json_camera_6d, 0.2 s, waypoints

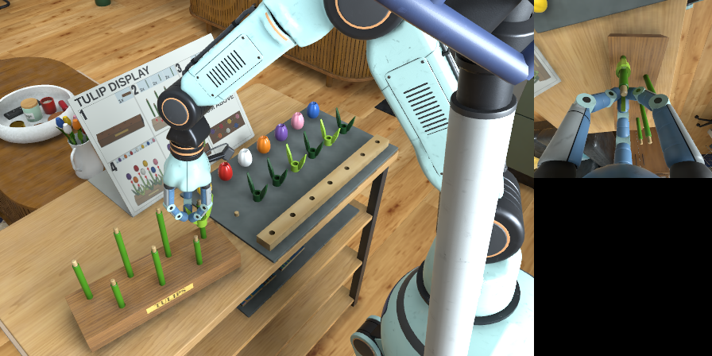R -157 70 943, -9 78 62, 13 63 -77, 3, tips 0 -10 147, 9 6 147, -7 4 147. Base. Camera 833, 0 -73 -68
{"arm": {"position": [-0.157, 0.070, 0.943], "rotation": [0.987, -0.007, 0.159, 0.128, 0.626, -0.769], "gripper": 0.003, "thumb": [0.000, -0.010, 0.147], "index": [0.009, 0.006, 0.147], "middle": [-0.007, 0.004, 0.147]}, "base": [0.000, 0.000, 0.000]}

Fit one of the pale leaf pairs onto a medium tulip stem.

{"arm": {"position": [-0.156, 0.092, 0.964], "rotation": [0.987, -0.004, 0.161, 0.128, 0.628, -0.767], "gripper": 0.000, "thumb": [0.000, -0.005, 0.145], "index": [0.002, -0.001, 0.143], "middle": [-0.004, 0.002, 0.145]}, "base": [0.000, 0.000, 0.000]}
